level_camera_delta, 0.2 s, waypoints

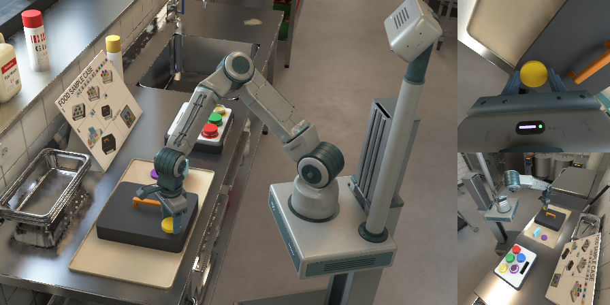R -124 1129 1200, -1 100 0, -56 0 83, 56. Base. Camera 1217, 2 58 81, 100 -4 0

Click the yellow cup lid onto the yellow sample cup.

R522493625500501500490
